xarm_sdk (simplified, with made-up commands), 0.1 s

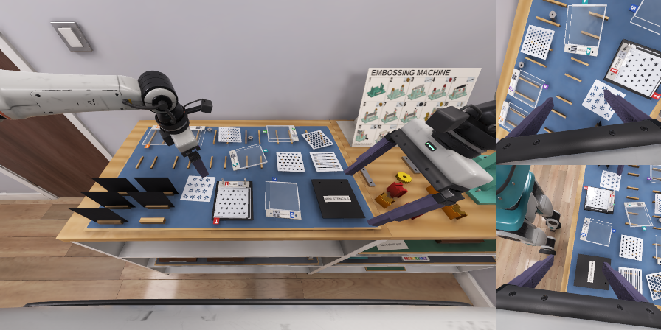R 342 -266 1018, 0 35 -94, 100 1 0, 120. L 521 174 944, 22 -1 -98, -83 -52 -19, 125. Base. Head 0 50. Camera 147 0 1354, 64 0 -77, 0 -100 0
right.set_servo_cartesian([341.7, -265.9, 1018.1, 179.7, -20.2, 90.4])
right.set_gripper_position(800)
left.set_servo_cartesian([521.2, 174.4, 944.1, -169.2, -6.8, -59.5])
left.set_gripper_position(833)
base.move(0.0, 0.0, 0.0)
head.move(0.0, 50.1)

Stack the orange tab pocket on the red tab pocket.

right.set_servo_cartesian([341.9, -265.9, 1017.9, 179.7, -20.2, 90.4])
left.set_servo_cartesian([554.4, 206.3, 943.9, -167.0, -10.8, -51.8])
head.move(0.1, 50.0)
